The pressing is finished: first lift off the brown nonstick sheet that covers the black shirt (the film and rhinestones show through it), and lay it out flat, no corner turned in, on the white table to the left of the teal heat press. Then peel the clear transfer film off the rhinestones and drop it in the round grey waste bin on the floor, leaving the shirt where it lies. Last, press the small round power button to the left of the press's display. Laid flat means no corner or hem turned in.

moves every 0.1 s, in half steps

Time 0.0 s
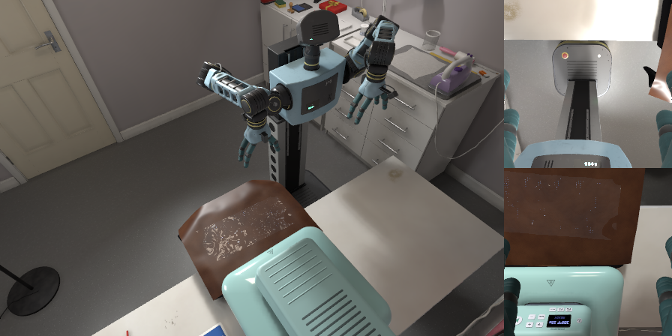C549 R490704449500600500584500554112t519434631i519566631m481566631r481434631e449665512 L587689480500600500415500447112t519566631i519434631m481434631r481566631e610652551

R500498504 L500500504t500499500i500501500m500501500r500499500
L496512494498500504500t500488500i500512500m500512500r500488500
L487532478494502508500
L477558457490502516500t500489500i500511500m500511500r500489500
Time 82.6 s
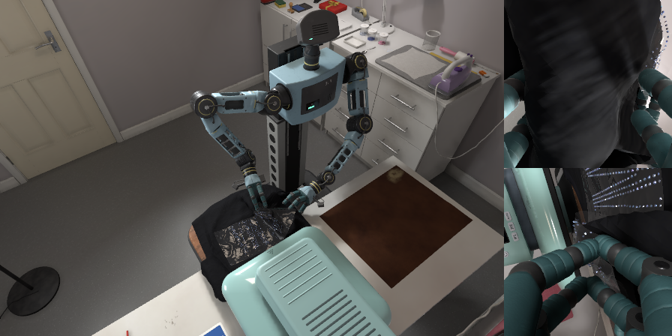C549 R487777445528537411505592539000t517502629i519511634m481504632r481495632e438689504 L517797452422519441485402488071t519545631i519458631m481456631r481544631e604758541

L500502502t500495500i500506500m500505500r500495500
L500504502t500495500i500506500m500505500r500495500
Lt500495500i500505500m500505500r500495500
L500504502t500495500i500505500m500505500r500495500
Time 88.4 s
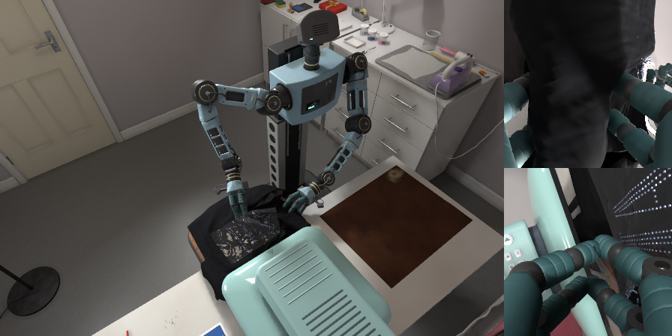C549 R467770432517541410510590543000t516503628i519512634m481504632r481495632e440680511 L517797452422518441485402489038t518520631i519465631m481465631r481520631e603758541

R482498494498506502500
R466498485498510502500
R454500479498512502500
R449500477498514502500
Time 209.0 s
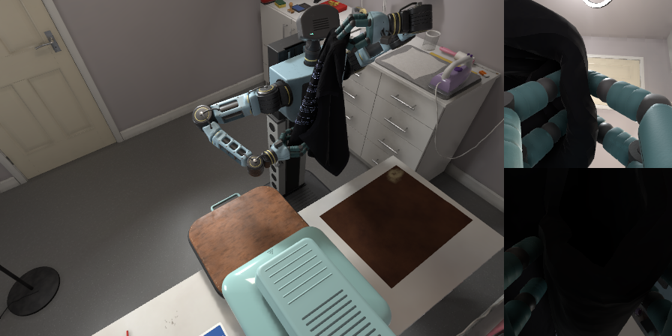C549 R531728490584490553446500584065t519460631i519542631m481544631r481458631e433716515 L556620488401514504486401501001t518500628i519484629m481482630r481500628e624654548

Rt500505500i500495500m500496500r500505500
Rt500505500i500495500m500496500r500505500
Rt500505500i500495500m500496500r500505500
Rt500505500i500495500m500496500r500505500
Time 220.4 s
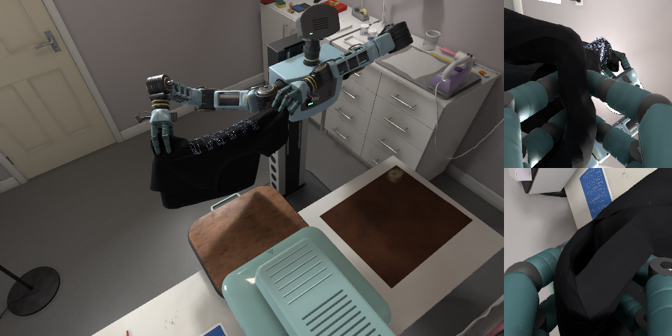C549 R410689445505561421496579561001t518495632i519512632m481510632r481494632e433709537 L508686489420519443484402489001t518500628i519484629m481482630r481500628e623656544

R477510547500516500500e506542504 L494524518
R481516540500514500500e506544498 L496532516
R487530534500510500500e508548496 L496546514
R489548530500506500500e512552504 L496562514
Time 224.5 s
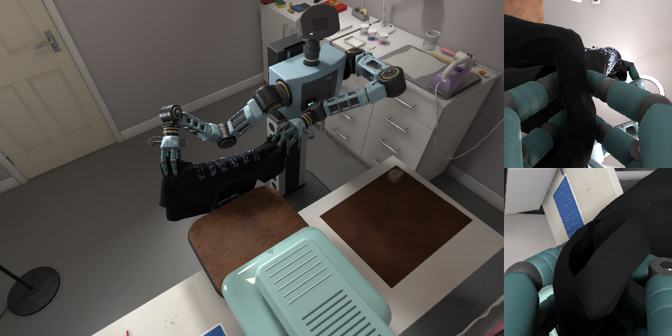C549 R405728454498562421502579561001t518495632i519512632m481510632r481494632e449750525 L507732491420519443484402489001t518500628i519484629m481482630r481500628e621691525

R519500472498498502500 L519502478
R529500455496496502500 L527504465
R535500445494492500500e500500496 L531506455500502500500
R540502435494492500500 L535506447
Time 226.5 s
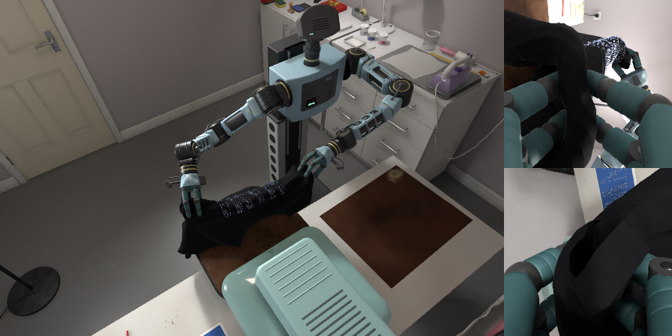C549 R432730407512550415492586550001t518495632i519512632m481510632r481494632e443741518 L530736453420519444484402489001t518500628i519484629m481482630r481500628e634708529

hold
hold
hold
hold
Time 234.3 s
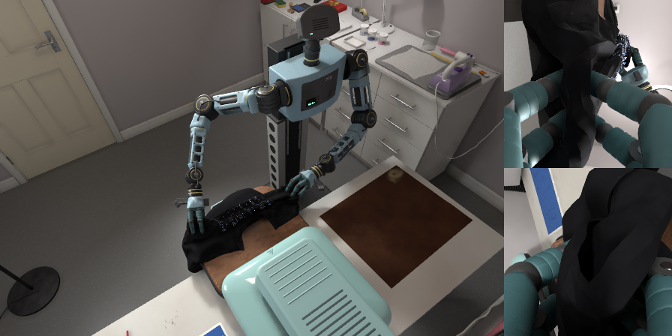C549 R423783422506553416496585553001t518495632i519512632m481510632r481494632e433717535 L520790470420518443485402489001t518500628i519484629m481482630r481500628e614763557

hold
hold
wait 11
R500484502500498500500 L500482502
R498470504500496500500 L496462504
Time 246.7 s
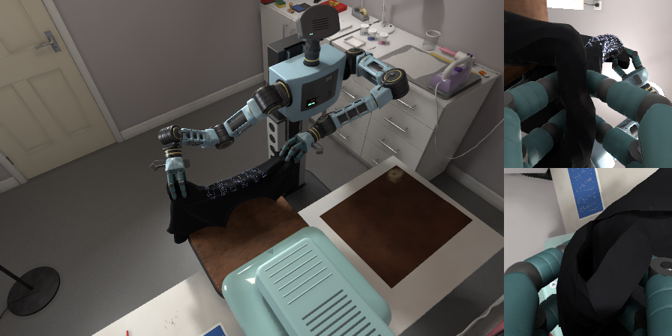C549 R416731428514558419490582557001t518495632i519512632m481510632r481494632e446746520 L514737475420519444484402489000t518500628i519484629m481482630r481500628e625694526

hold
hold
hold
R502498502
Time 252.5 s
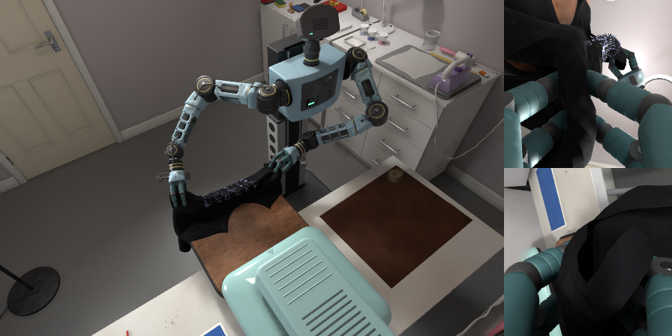C549 R404770447511553416493585553001t518495632i519512632m481510632r481494632e435702549 L502774493420519444485402489000t518500628i519484629m481482630r481500628e617734529

hold
L502500500
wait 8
R500498504 L502500504
R496504508e500500498 L498506510
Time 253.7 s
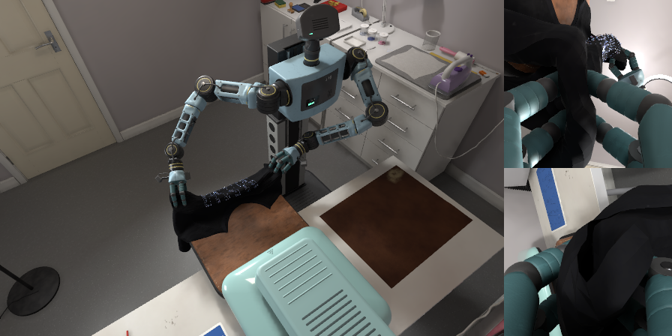C549 R404770447512553416493585553001t518495632i519512632m481510632r481494632e435702549 L502774493420519444485402489000t518500628i519484629m481482630r481500628e617734529

R494512516498502502500e498502498 L494514518e494526512
R490522520 L487524524e489542522
R487530524500504500500 L485532528e487548526
R489538524500504500500 L485540528e485552530
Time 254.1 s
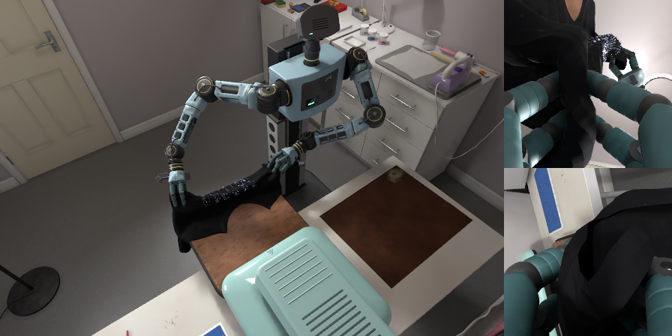C549 R402774450510553416494585552001t518495632i519512632m481510632r481494632e435703549 L500778496420519443485402489000t518500628i519484629m481482630r481500628e616739532

R489544522500506500500 L485544528e485556536
R492546518 L487548524e485552536
R494548514500506500500e500530494 L492548520e483542532
R496544508 L496544514e483532524
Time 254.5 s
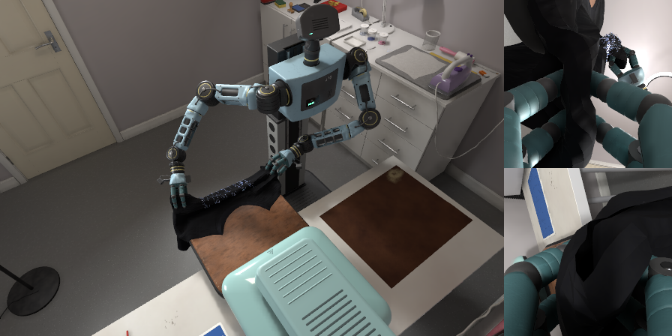C549 R400782453508552415495585552001t518495632i519512632m481510632r481494632e436709549 L498786500420519443485402489000t518500628i519484629m481482630r481500628e613748538

R498538506500504502500 L498538510
R500524504 L500524506
hold
hold
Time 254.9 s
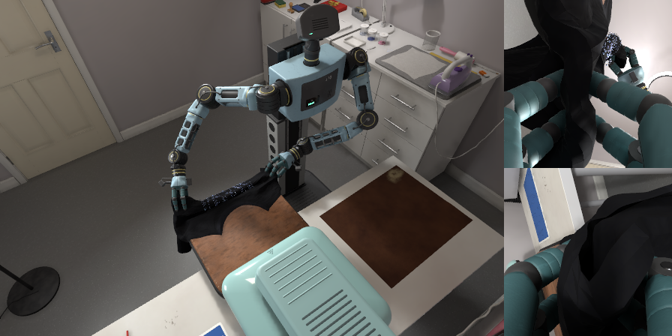C549 R400786454507552415496585552001t518495632i519512632m481510632r481494632e436712548 L497790501420519443485402489000t518500628i519484629m481482630r481500628e612751540

hold
hold
hold
hold
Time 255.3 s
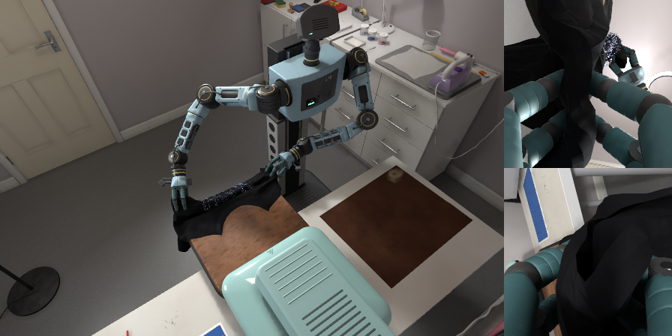C549 R400786454506553415495585552001t518495632i519512632m481510632r481494632e436712548 L497790501420519443485402489000t518500628i519484629m481482630r481500628e612751540

hold
hold
hold
hold
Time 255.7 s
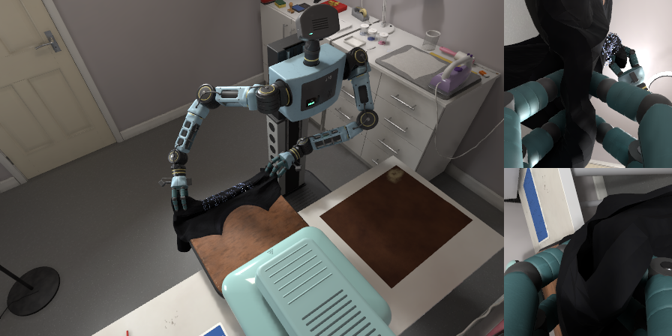C549 R400786454506553415495585552001t518495632i519512632m481510632r481494632e436712548 L497790501420519443485402489000t518500628i519484629m481482630r481500628e612751540

hold
hold
hold
hold
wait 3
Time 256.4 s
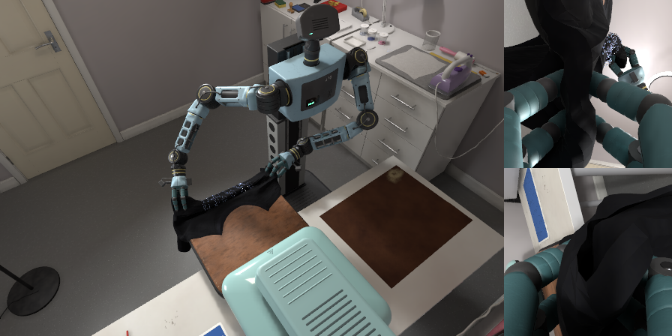C549 R400786454506553415495585552001t518495632i519512632m481510632r481494632e436712548 L497790501420519443485402489000t518500628i519484629m481482630r481500628e612751540

hold
hold
hold
hold
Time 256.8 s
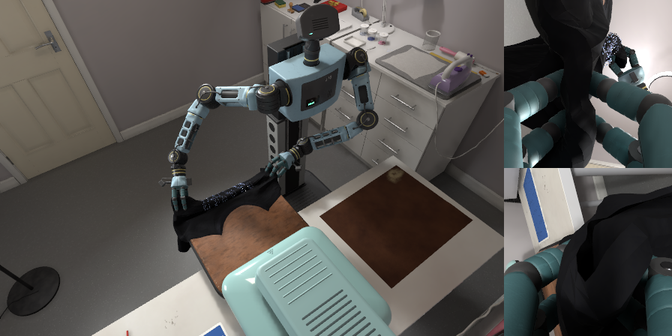C549 R400786454506553415495585552001t518495632i519512632m481510632r481494632e436712548 L497790501420519443485402489000t518500628i519484629m481482630r481500628e612751540

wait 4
R506498490 L506500492
R512498480 L514500480
R521500468500502500500 L521500468500498498500
R525500461 L527500461
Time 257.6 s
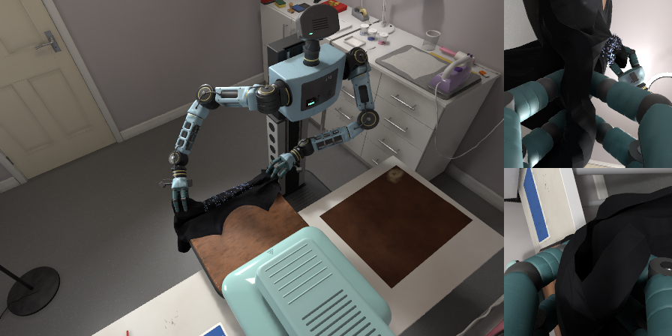C549 R401786451506553415496585552001t518495632i519512632m481510632r481494632e435712547 L499790498420519443485402489000t518500628i519484629m481482630r481500628e613750540

R529500453 L529500457
R533500449 L533500453
R533500449500500500500 L533500451
R535498447 L535500451
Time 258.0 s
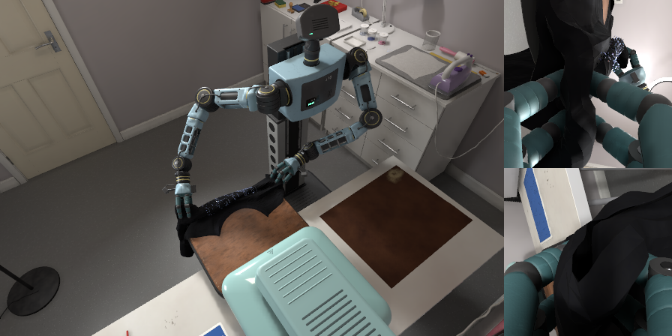C549 R406787443506553415496585553001t518495632i519512632m481510632r481494632e434713543 L504791490420520443484402489000t518500628i519484629m481482630r481500628e616749539

R533498449 L533500453
R531498453 L531500455
R529502457500500500500 L527500461e506496498
R525504463 L523502465e504498498
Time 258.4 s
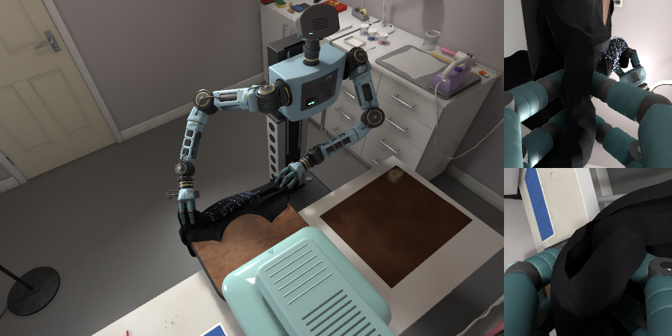C549 R411786435506553415496585553001t518495632i519512632m481510632r481494632e433713539 L509791483420520443484402489000t518500628i519484629m481482630r481500628e618748540

R517502474 L517500476e502498498
hold
hold
R502500498
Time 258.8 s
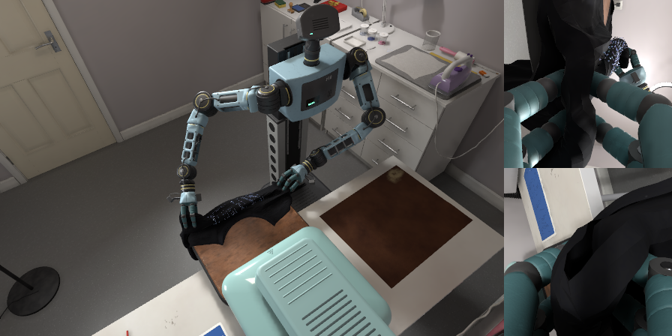C549 R413787432506553416496585553001t518495632i519512632m481510632r481494632e433713537 L511791479420520443484402489000t518500628i519484629m481482630r481500628e618748540

hold
hold
hold
hold
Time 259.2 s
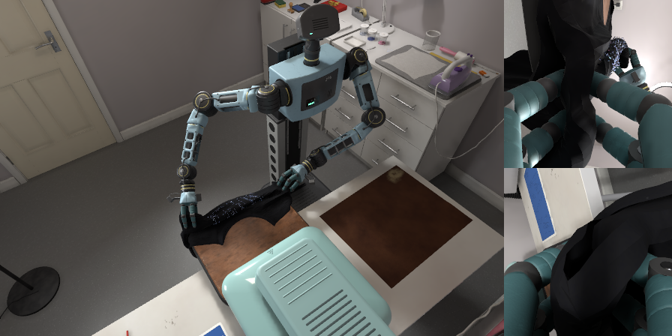C549 R413787432506553416496585553001t518495632i519512632m481510632r481494632e433713536 L511791480420520443484402489000t518500628i519484629m481482630r481500628e618748540

hold
hold
hold
hold
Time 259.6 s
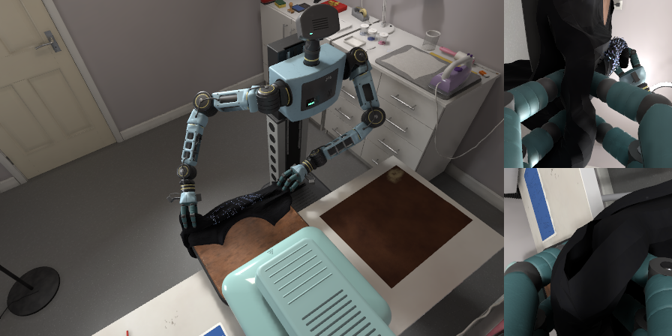C549 R413787432506553416496585553001t518495632i519512632m481510632r481494632e433713536 L511791480420520443484402489000t518500628i519484629m481482630r481500628e618748540

hold
hold
hold
hold
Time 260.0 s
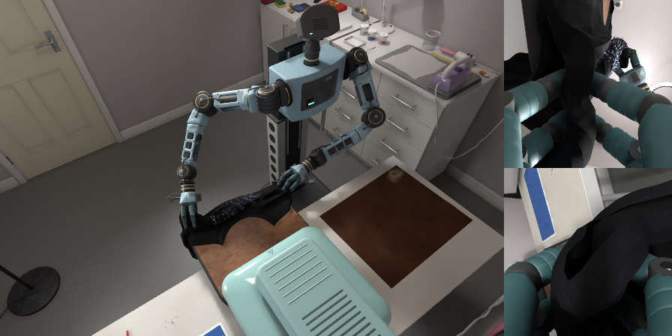C549 R413787432506553416496585553001t518495632i519512632m481510632r481494632e433713536 L511791480420520443484402489000t518500628i519484629m481482630r481500628e618748540

hold
hold
hold
hold
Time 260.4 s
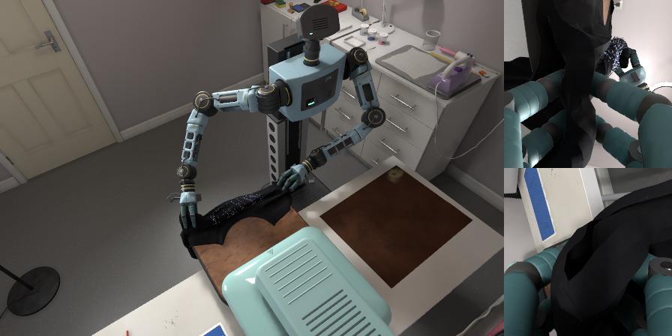C549 R413787432506553416496585553001t518495632i519512632m481510632r481494632e433713536 L511791480420520443484402489000t518500628i519484629m481482630r481500628e618748540

hold
hold
hold
hold
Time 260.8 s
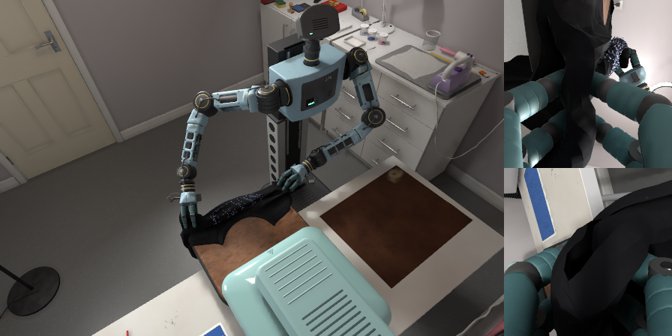C549 R413787432506553416496585553001t518495632i519512632m481510632r481494632e433713536 L511791480420520443484402489000t518500628i519484629m481482630r481500628e618748540

hold
hold
hold
hold
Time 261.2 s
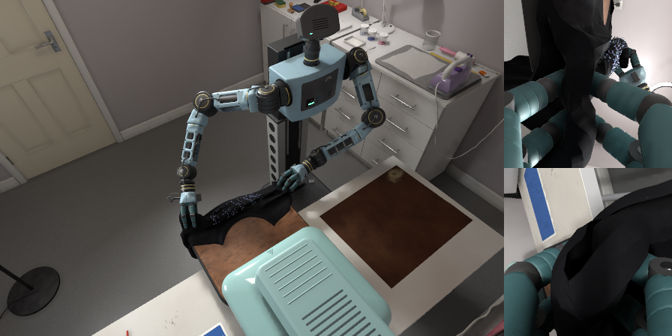C549 R413787432506553416496585553001t518495632i519512632m481510632r481494632e433713536 L511791480420520443484402489000t518500628i519484629m481482630r481500628e618748540

hold
hold
hold
hold
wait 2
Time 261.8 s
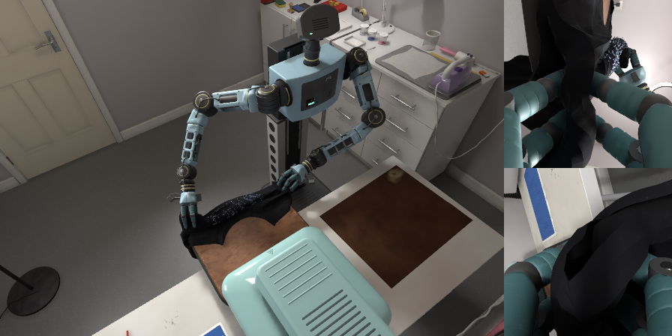C549 R413787432506553416496585553001t518495632i519512632m481510632r481494632e433713536 L511791480420520443484402489000t518500628i519484629m481482630r481500628e618748540

R502486500 L502486500
R502468502500498500500 L502470500
R502452504500496500500 L502454500
R500440506 L502444500
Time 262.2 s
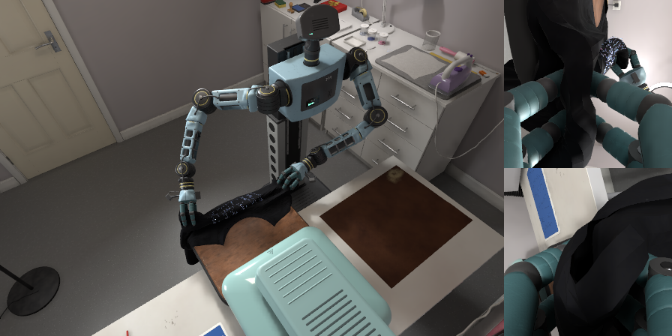C549 R413782432507554416496584554001t518495632i519512632m481510632r481494632e433710537 L511786479420520443484402488000t518500628i519484629m481482630r481500628e619745538

R500430506498494500500 L502436502498502502500
R500424506498494500500 L504430502
R500418504498494500500 L504424500
R502412500498494500500 L504418498
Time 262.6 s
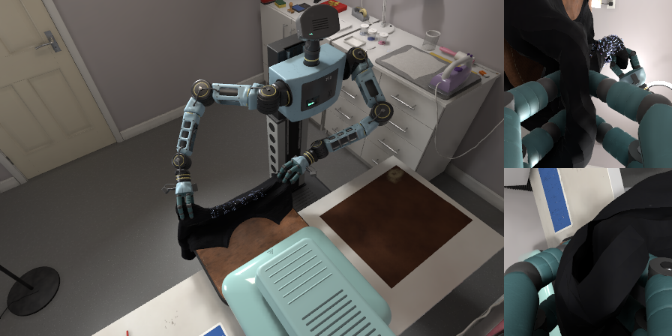C549 R413769432510553416494584553001t518495632i519512632m481510632r481494632e433700539 L511774479420519443485402489000t518500628i519484629m481482630r481500628e623737533

R504406494500494500500 L504412496
R508400490500492500500 L506406494
R510396484500492500500 L510402490
R517394476500492500500 L514400486
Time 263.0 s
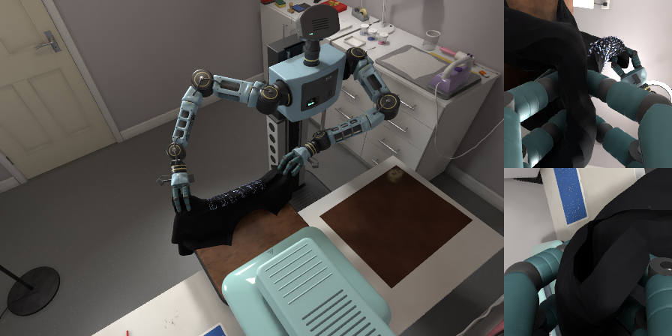C549 R414752430513554417492584553001t518495632i519512632m481510632r481494632e434688538 L512758477420519443485402489000t518500628i519484629m481482630r481500628e625723528

R521400470500494500500 L516406484
R525410465500494500500 L516414482
R529422459500496500500 L516424480
R533434451500498500500 L519434478
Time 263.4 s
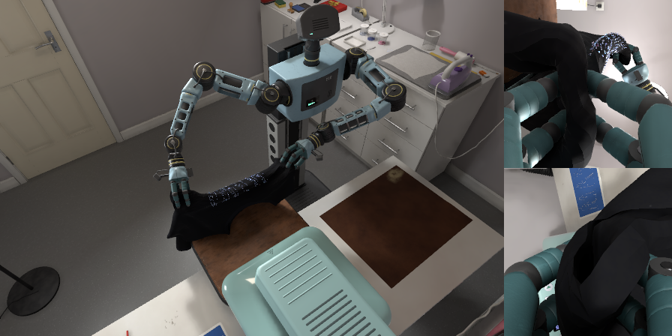C549 R418738424516555418490583554001t518495632i519512632m481510632r481494632e437678534 L515744474420519443485402489000t518500628i519484629m481482630r481500628e628710526

R539446441500500500500 L521444476
R546458433502502500500 L523456475
R548472433 L521472476
R545484437500504500500 L516484480
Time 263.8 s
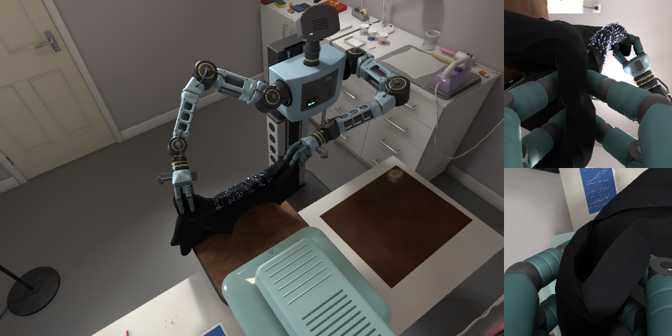C549 R426732412515557419490583556001t518495632i519512632m481510632r481494632e440671526 L518738469420519443485402489000t518500628i519484629m481482630r481500628e630704527

R541494443498504500500 L514494484
R537498447498506500500 L510496488
R533500453 L508498490
R529500461498504500500 L508498492
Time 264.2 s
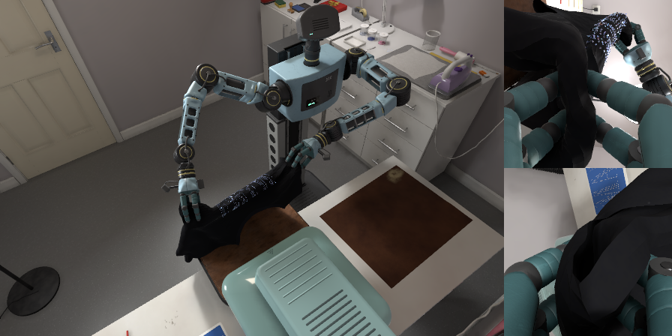C549 R432732403513556418492583556001t518495632i519512632m481510632r481494632e441670517 L520737467420519443485402489000t518500628i519484629m481482630r481500628e631704527

R521500474
hold
hold
hold
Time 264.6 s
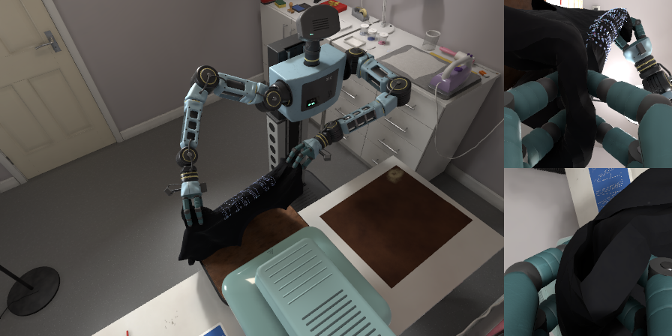C549 R434732400512556418492583555001t518495632i519512632m481510632r481494632e441670514 L520737466420518443485402489000t518500628i519484629m481482630r481500628e631705528

hold
hold
hold
hold
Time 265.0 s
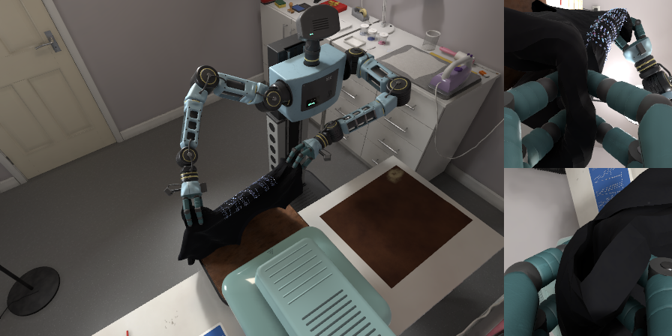C549 R434732400512556418492583555001t518495632i519512632m481510632r481494632e441670514 L520737466420519443485402489000t518500628i519484629m481482630r481500628e631705528

L500498506
hold
hold
hold
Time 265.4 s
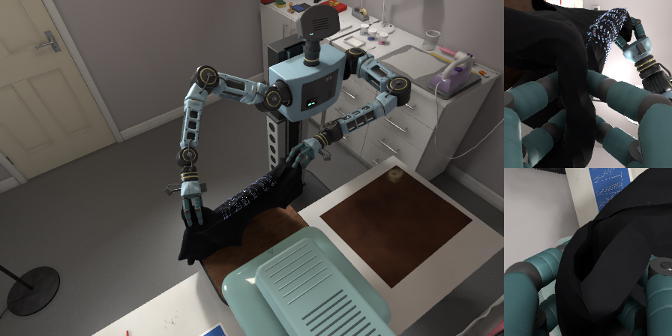C549 R434732400512556418492583555001t518495632i519512632m481510632r481494632e441670515 L520737466420518443485402489000t518500628i519484629m481482630r481500628e631704528

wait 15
R506504494 L506508494
R512512488 L512516486
R512522488500500502500 L512528484
R508530494 L508536492502500498500
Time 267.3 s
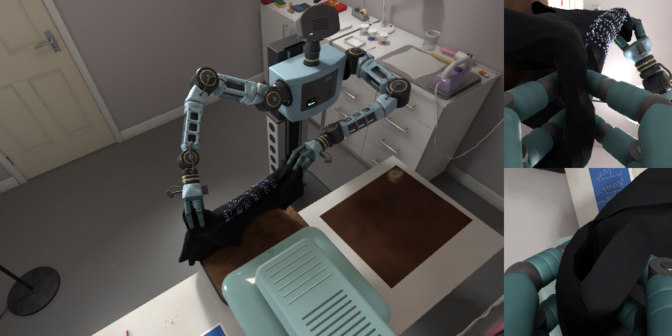C549 R435734398512556418492583555001t518495632i519512632m481510632r481494632e441671513 L521739464420518443485402490000t518500628i519484629m481482630r481500628e632708528

R498538506 L500544506
R492546518 L492548518
R485548528 L485548528
R483548534498502500500 L481546534
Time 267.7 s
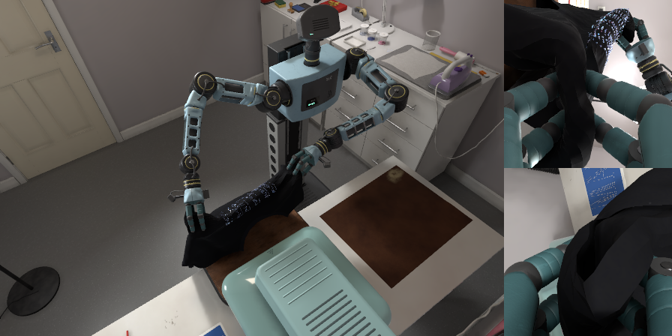C549 R434740399512556418492583555001t518495632i519512632m481510632r481494632e439676513 L521746465420520444484402489000t518500628i519484629m481482630r481500628e631714528

R479548540 L477544541
R475546547 L473542547
R469546553498502500500 L469542553
R467546557 L467542555
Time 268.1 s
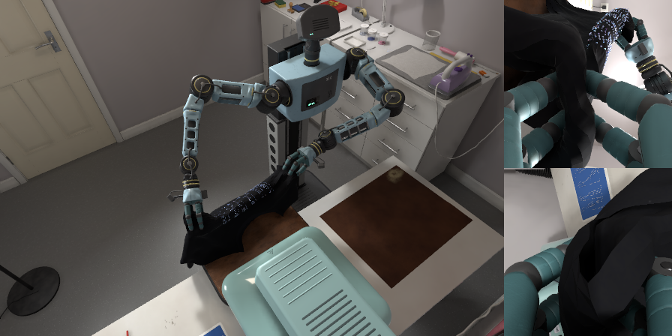C549 R429749407511555417492583554001t518495632i519512632m481510632r481494632e435683520 L516755472420520443484402489000t518500628i519484629m481482630r481500628e628720528

R469548553 L467544555
R471550551498502500500 L469550553
R473554545 L473554547
R475558541498504500500 L475560543e474550509
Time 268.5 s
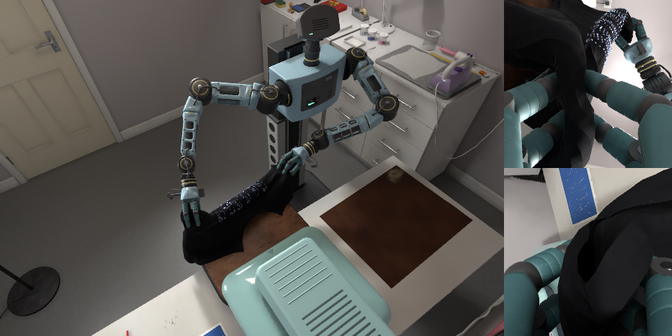C549 R424758415510554416493584553001t518495632i519512632m481510632r481494632e433691527 L510763481420520443484402489000t518500628i519484629m481482630r481500628e625727529

R477560537 L477562539e474552513
R481560534 L479562536e476552517
R483556530498502500500 L481560534e476552519
R485554526 L485560532e478550519
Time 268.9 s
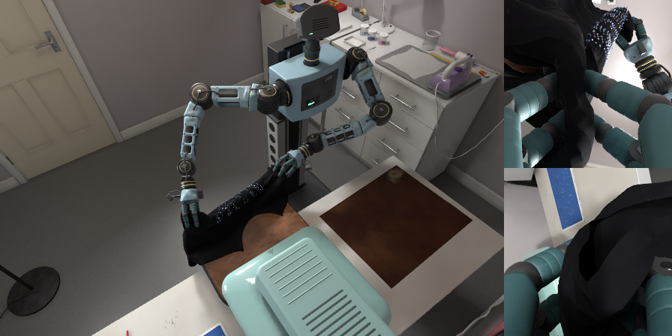C549 R420768421509553416494585553001t518495632i519512632m481510632r481494632e432700531 L506774487420520443484402489000t518500628i519484629m481482630r481500628e621736532

R487550524500502500500e500538506 L487556528e477548521
R489548522 L489554524e479542522
R490544518500502500500 L489550522e480538520
R492540516500502500500 L492548520e480534520
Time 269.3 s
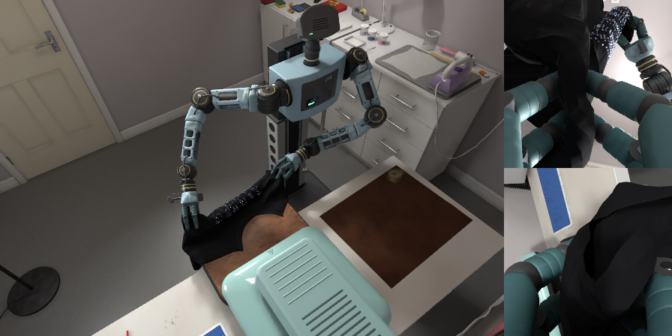C549 R418777424509553416494585553001t518495632i519512632m481510632r481494632e432707533 L504783491420520443484402489000t518500628i519484629m481482630r481500628e617743535

R494534512 L494542518e482530518
R496530512500502502500 L496536514e484524516
L498524510e488516510
R498508504 Le492508504
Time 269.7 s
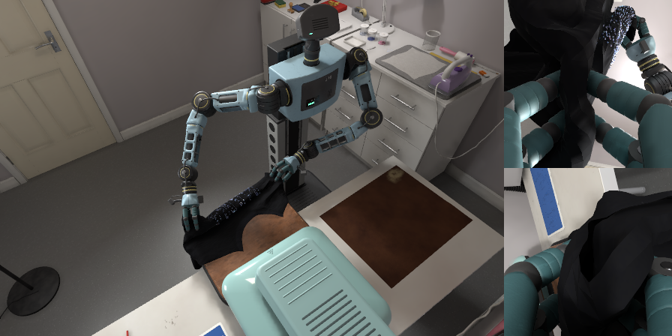C549 R417783426508553415495585553001t518495632i519512632m481510632r481494632e432711534 L503790493420520443484402489000t518500628i519484629m481482630r481500628e615748538

R500502502
hold
hold
hold
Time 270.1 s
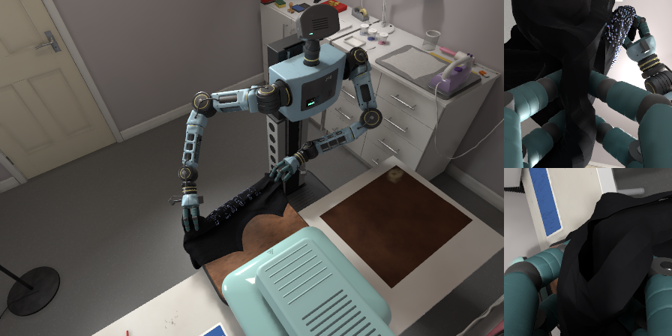C549 R417783426508553416495585553001t518495632i519512632m481510632r481494632e432711533 L503791493420520443484402489000t518500628i519484629m481482630r481500628e615748538

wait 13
L502498500
R504498498 L508500492
R506498494 L514500480
R508500488 L523500467
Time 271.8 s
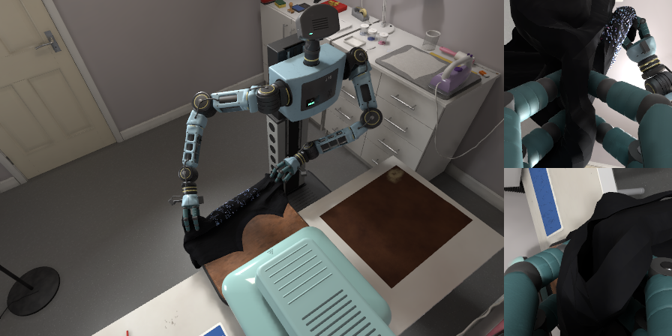C549 R417783426508553416495585553001t518495632i519512632m481510632r481494632e432711533 L503791492420520444484402489000t518500628i519484629m481482630r481500628e616748538

R510500484 L529500457498500502500
R512500480 L533500451e510496500
R515500478500500498500 L535500445
R515502478 L537500443
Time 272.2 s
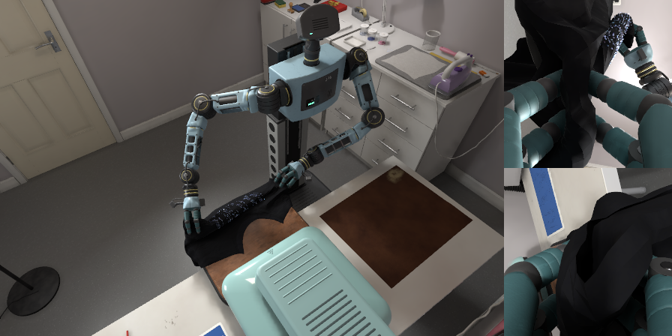C549 R419783422508553416495585553001t518495632i519512632m481510632r481494632e432712531 L508791483420519444484402489000t518500628i519484629m481482630r481500628e617747539

R513502478 L537502443
R512502480 L537502445
R512500482 L535502449
R510500484 L531500457
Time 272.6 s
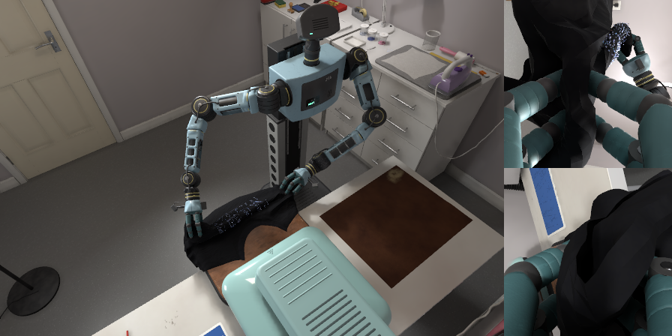C549 R421784419508553416495585553001t518495632i519512632m481510632r481494632e432713527 L514791474420519444485402489000t518500628i519484629m481482630r481500628e618746538

R508500488 L525500463
R506498492 L517500476
hold
hold
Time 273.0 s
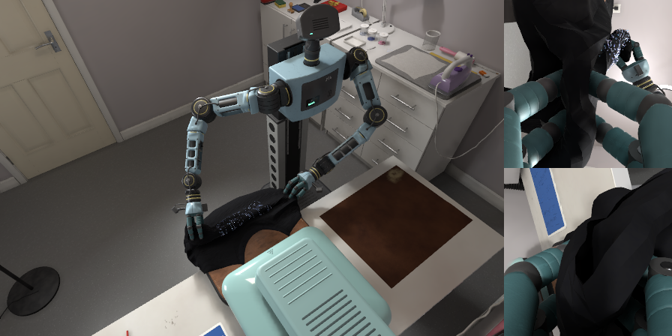C549 R422784417508553416495585553001t518495632i519512632m481510632r481494632e432713526 L517791469420519443485402489000t518500628i519484629m481482630r481500628e618743536

hold
hold
hold
hold
